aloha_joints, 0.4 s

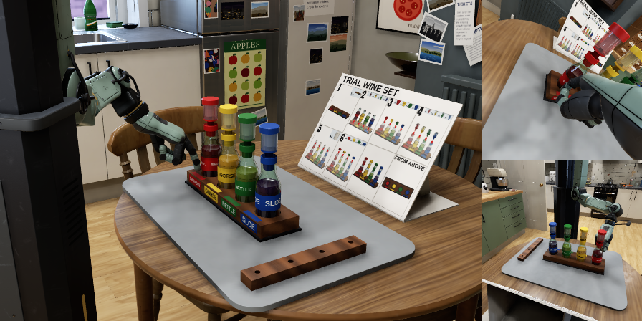R joints -10 -8 96 -37 -82 83, 456 -52 68, 0 0 -100, 35 -94 0, 0, tips 41 93 114, 37 132 145, 7 48 78, -13 45 71. Torso joints 793. Base. Camera -754 -533 576, 91 22 -35, 23 -97 0
[-0.178, -0.140, 1.669, -0.641, -1.429, 1.448, 0.00, 0.041, 0.093, 0.114, 0.037, 0.132, 0.145, 0.007, 0.048, 0.078, -0.013, 0.045, 0.071, 0.793, 0.000, 0.000, 0.000]

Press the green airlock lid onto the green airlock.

[-0.171, -0.139, 1.668, -0.641, -1.424, 1.443, 0.00, 0.042, 0.094, 0.114, 0.037, 0.132, 0.145, 0.007, 0.048, 0.077, -0.013, 0.045, 0.071, 0.793, 0.000, 0.000, 0.000]
